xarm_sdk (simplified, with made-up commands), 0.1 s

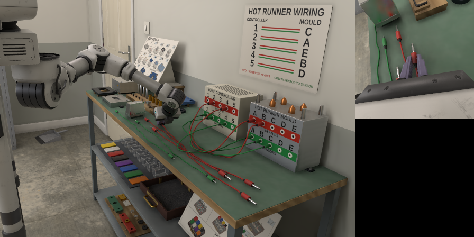R 765 214 23, 8 71 -70, 99 -11 0, 13. Base. Camera 147 -995 505, 48 82 -32, 87 -50 3
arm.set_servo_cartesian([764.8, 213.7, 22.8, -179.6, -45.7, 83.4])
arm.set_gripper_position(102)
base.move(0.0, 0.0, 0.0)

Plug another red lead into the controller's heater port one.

arm.set_servo_cartesian([765.7, 211.8, 48.8, -179.6, -45.7, 81.4])
arm.set_gripper_position(0)
base.move(-0.2, 0.0, 0.0)
